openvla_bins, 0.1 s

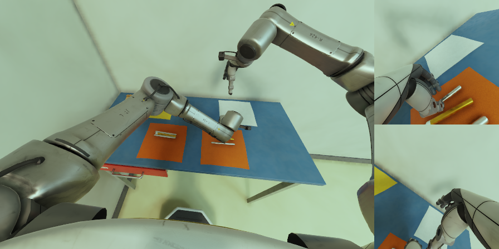R 189 -190 584, 0 64 77, 11 -76 64, 104, tips 9 -10 133, 25 112 135, 6 113 135, -11 113 131. L 229 35 774, 0 65 76, -14 76 -64, 24, tips 15 -31 134, 25 -71 135, 6 -71 136, -11 -71 131. Base. Head 6 50. Camera 793, 0 -64 -77

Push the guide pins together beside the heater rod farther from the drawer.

128 128 128 128 128 128 255 128 128 128 128 128 128 128 128 128 128 128 128 128 129 127 128 127 127 102 127 130 128 128 126 128 128 125 128 128 125 128 128 128 128 128 128
